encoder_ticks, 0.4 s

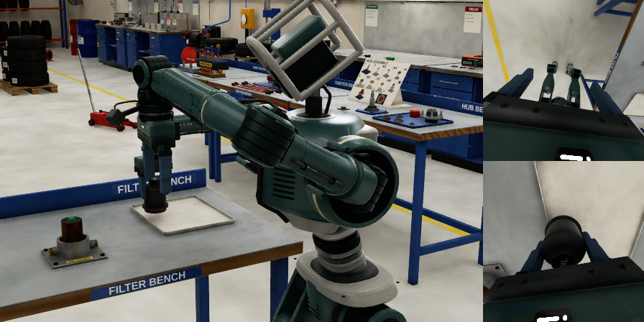R joints 87 109 -95 86 -89 83 -126, 231 -663 89, -1 0 -100, -97 -22 1, 68. L joints 119 25 -87 93 -63 103 -108, 410 72 345, 0 0 -100, 0 -100 0, 110. Torso joints 409. Base. Camera 728 1310 701, -36 -90 -25, -93 37 -1
3038,3289,968,3031,1037,2991,617,68,3399,2332,1062,3103,1336,3224,818,110,409,0,0,2048

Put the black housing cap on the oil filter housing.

3072,3181,1026,3068,1022,3085,564,59,3399,2333,1062,3103,1336,3224,818,110,409,0,0,2048
